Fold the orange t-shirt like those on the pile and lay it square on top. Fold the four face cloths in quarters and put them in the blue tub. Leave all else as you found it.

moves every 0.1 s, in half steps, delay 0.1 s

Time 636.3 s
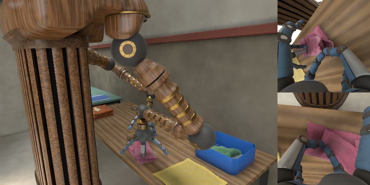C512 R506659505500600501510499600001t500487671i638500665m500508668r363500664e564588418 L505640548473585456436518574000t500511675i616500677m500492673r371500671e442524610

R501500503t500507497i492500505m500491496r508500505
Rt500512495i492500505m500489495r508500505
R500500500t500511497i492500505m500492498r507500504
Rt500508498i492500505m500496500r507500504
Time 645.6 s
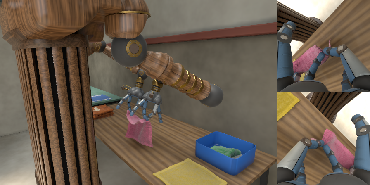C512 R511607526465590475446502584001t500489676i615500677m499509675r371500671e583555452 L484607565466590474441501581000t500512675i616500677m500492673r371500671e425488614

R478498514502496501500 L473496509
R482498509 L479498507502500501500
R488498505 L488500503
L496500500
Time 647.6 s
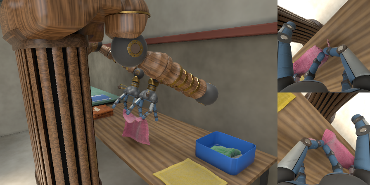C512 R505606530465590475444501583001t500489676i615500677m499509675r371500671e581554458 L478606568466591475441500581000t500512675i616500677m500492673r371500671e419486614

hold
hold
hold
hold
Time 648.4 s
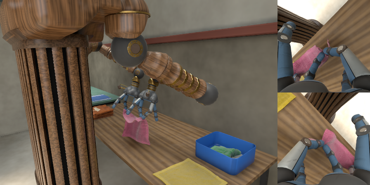C512 R505606530465590475444501583001t500489676i615500677m499509675r371500671e581554458 L478606568466591475441500581000t500512675i616500677m500492673r371500671e419486614

hold
hold
hold
hold
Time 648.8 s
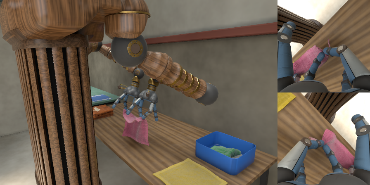C512 R505606530465590475444501583001t500489676i615500677m499509675r371500671e581554458 L478606568466591475441500581000t500512675i616500677m500492673r371500671e419486614

hold
hold
hold
hold
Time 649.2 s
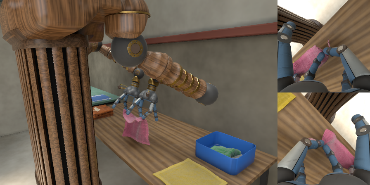C512 R505606530465590475444501583001t500489676i615500677m499509675r371500671e581554458 L478606568466591475441500581000t500512675i616500677m500492673r371500671e419486614

hold
hold
hold
hold
hold
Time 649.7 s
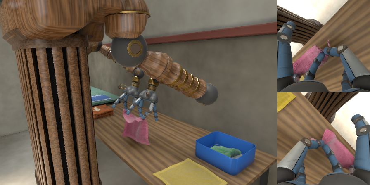C512 R505606530465590475444501583001t500489676i615500677m499509675r371500671e581554458 L478606568466591475441500581000t500512675i616500677m500492673r371500671e419486614

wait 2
R504506500 L503506499500502500500
R508512502 L508514502498504499500e511508501
R512518503 L511520505498504499500
R514522507501498498500 L510522507498506499500
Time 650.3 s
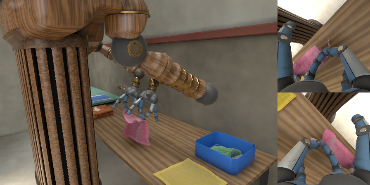C512 R506607531465590475444501583001t500489676i615500677m499509675r371500671e581555458 L478607568466591475442501581000t500512675i616500677m500492673r371500671e420487614

R516524508e499496502 L513524506497508496500
R516526508e499496502 L516526508497508496500
R520526510 L518526509
R523526511 L520526510
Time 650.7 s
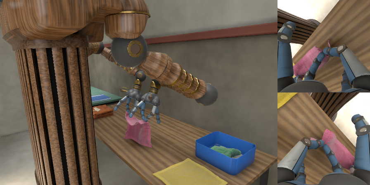C512 R510612533466591475443501582001t500489676i615500677m499509675r371500671e580555458 L482612570466590474446504584000t500512675i616500677m499492673r371500671e423491615

R525526512 L523526511
R523526511 L523526511
R523526511 L523526511
R525524512 L524524514e530516497
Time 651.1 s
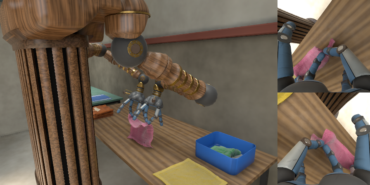C512 R515618536466591475443501582001t500489676i615500677m499509675r371500671e580556458 L486618573466590474447504584000t500512675i616500677m499492673r371500671e427497615

R526522510 L525522512e528516498
R524522510 L524520510e523516498
R522520509 L522518511
R520514510 L520514510
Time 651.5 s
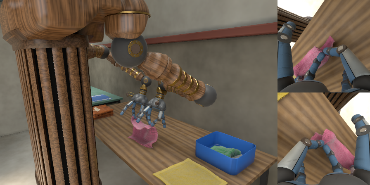C512 R521623539466591475443501582001t500489676i615500677m499509675r371500671e579557458 L492623576466590474447504584000t500512675i616500677m499492673r371500671e432501614

R517512506e499490506 L516512508
R513510504 L513510506
hold
L501502498
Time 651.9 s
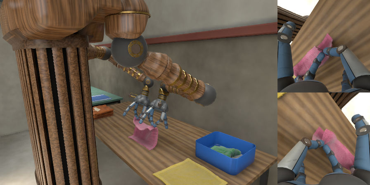C512 R525625541466591475443501582001t500489676i615500677m499509675r371500671e579555459 L496626579466590474447504584000t500512675i616500677m499492673r371500671e435503614

hold
hold
L501500498
hold
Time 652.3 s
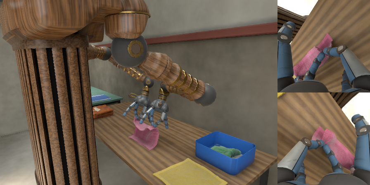C512 R525626541466591475443501582001t500489676i615500677m499509675r371500671e579556459 L496626579466591475447504584000t500512675i616500677m499492673r371500671e436504613

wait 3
R501502498 L499502497
R504508502 L502508501
R505516503 L505514504
R507522504 L505520507501502498500
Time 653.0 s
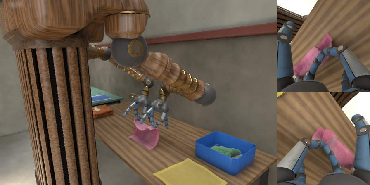C512 R525626541466591475443501582001t500489676i615500677m499509675r371500671e579556459 L496627579466591475447504584000t500512675i616500677m499492673r371500671e436504613

R507524504503498499500 L505524507
R505526503503496499500 L505528504
R504528500 L501528503503500499500
R503530499503498499500 L498528504
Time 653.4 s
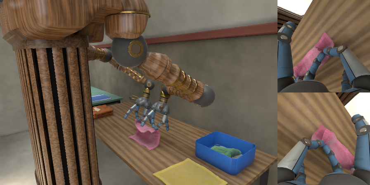C512 R527631543467591475442501581001t500489676i615500677m499509675r371500671e578557460 L498632581466591475447504585000t500512675i616500677m499492673r371500671e437508613

R499530497503498499500 L497528501e508514497
R495526493 L493526496501500498500
R492524489 L487524494
R485522486 L483522489
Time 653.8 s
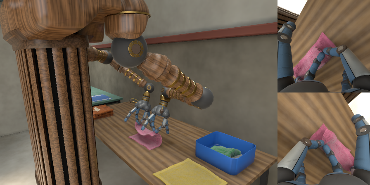C512 R527638542467591476441500581001t500489676i615500677m499509675r371500671e576560460 L497638581467591476447504585000t500512675i616500677m499492673r371500671e438511613

R481522484 L479520488
R480518481e499508493 L477518484
R480516481 L477516484
R482512482 L480512486
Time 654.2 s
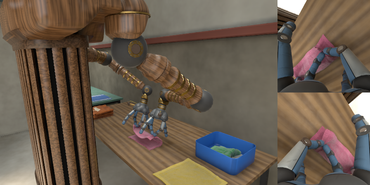C512 R523642539467591476441500581001t500489676i615500677m499509675r371500671e575563458 L493642579467591476447504585000t500512675i616500677m499492673r371500671e435514613

R484508483 L485508486
R490504488 L491506491
R495502496
L498500499
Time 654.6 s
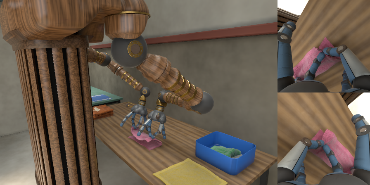C512 R520644537467591476441500581001t500489676i615500677m499509675r371500671e575564456 L490644577467591476447504585000t500512675i616500677m499492673r371500671e433515613

hold
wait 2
R499502497
R501506498501500498500 L501504498501500498500e504496500
R501508498504500495500 L500508500504500495500
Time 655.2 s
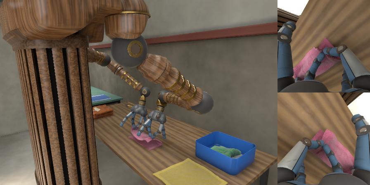C512 R520644537467591476441500581001t500489676i615500677m499509675r371500671e575564456 L489644577467591476447504585000t500512675i616500677m499492673r371500671e433515613

R501512498505500494500 L498512499505500494500
R501514498506500492500 L498514499506500492500
R503516499507500490500 L499518502507500490500e484508501
R503516499508500488500 L499518502508500488500e473520500
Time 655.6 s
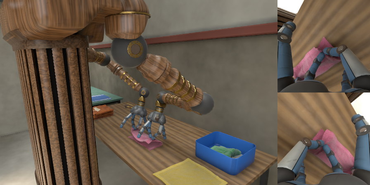C512 R521646537471593479441500581001t500489676i615500677m499509675r371500671e575565455 L490647577471593479447503585000t500512675i616500677m499492673r371500671e432515613

R503520499508500488500 L500518500508500488500e471524499
R503520499508500488500 L500518500508500488500e471522499
R503520499508500488500 L500518500510500489500e476518499
R503518499509500491500 L499518502509500491500e485512499
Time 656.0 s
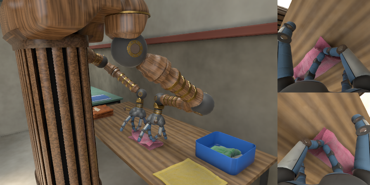C512 R522651537479597484441500581001t500489676i615500677m499509675r371500671e575565454 L490651578479597484448503585000t500512675i616500677m499492673r371500671e426519613

R503516499509500491500 L499518502507500490500e489508499
R501514498506500492500 L500516500507500490500e491504500
R500512500505500494500 L500512500506500492500
R501510498505500494500 L500508500504500495500
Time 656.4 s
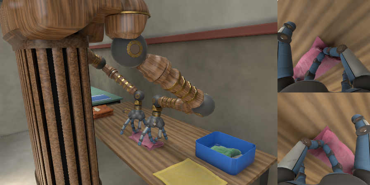C512 R522654538486598490441500581001t500489676i615500677m499509675r371500671e575566452 L490655579486599490448501585000t500512675i616500677m499492673r371500671e423521613

R501506498 L499506497502500496500
L499502497
hold
hold
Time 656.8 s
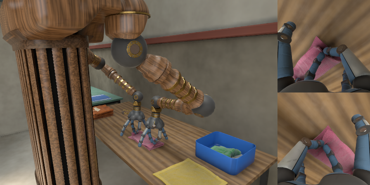C512 R523655538489599492441500581001t500489676i615500677m499509675r371500671e575567452 L490656579489599492448501585000t500512675i616500677m499492673r371500671e422521613

R500502496501500498500 L496502498
R498504495502500496500 L494502499504502497500
R496504494502500496500 L489504499504504495500e480508499
R495504496503500495500 L487504498503504495500e472514498
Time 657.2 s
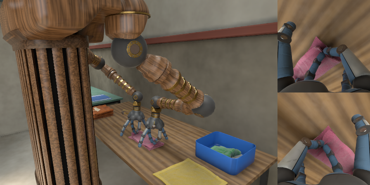C512 R523656538490599493441500581001t500489676i615500677m499509675r371500671e575567452 L490656580490599493448501586000t500512675i616500677m499492673r371500671e421521613

R497504496504500495500 L489504499502502496500e470518497
R498504495504500497500i501500500 L493502501502502496500e473518496
R502502492501500498500t500509494i508500496m501485490r496500497 L495502502t500492495i508500496m501510494r496500497e481512498
R504500493t500499500i520500489m501499499r493500495 L492500503t500502500i517500491m501497501r490500493e489502499
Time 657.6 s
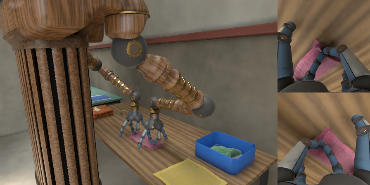C512 R522657537493600495441500581001t500489676i616500677m499509675r371500671e575567451 L488657580493600494450502587000t500512675i616500677m499492673r371500671e415524612

R504500491t500491502i522500487m501510503r486500489 L491500505502500501500t500508503i526500484m501488505e496500500
R504500491t500492503i522500485m501510504r487500490 L493500505t500511504i518500489m500486506r484500487
R504500491t500488503i514500489m501515504r490500491 L494500504t500511503i514500489m500486505
R504500493t500496501m500507502 L494498504t500505501i508500493m500493502
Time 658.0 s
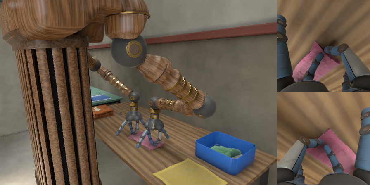C512 R523656536493600495441500581013t500482678i638500664m500515677r359500662e576567449 L487657581493600495451501587015t500518678i638500664m500484677r363500665e413525612

R504500493t500494500m500508500r497500497 L494500504t500505501i505500495m500494501
R504500493t500499500m500502500r497500497 L494500504t500502500m500497500
R504500491t500494500m500506500r497500497 L494500504t500505500m500494500
R504500491t500497500m500503500r497500497 L494500504t500502500m500498500
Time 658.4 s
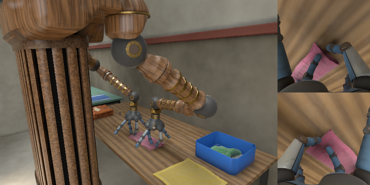C512 R524656535493600495441500581029t500476679i646500658m500525679r358500661e577567448 L485656582493600495451501587031t500525679i645500658m500475679r356500659e412524612

R504500493t500493500m500507500r497500497 L494500504t500506500m500494500
R504498493t500498500m500502500r497500497e505492498 L494498504
R501490494t500495500m500506500r497500497 L494490504
R499480497t500498500m500503500r493500494 L494480504
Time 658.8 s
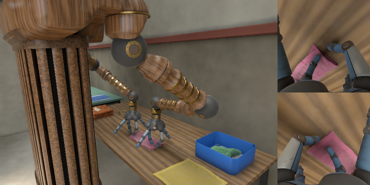C512 R525656534493600495441500581040t500470679i646500658m500530679r361500663e578567447 L484656584493600495451501587041t500530679i646500657m500470679r356500659e410523612

R497474501t500495500m500506500 L493472505
R497470501t500498500m500503500r493500494 L492468507
R497472501t500495500m500505500 L493472505
R497478501 L496478505
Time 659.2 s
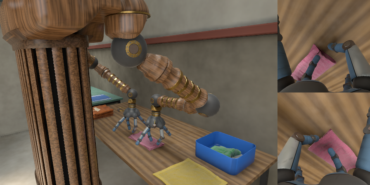C512 R525651534493600495441500581049t500466679i646500658m500534679r355500659e579565447 L483651585493600495451501587044t500532679i646500657m500468679r356500659e408519613

R498488499 L497488501
L499496497
hold
hold
R500506500503500499500 L493496505
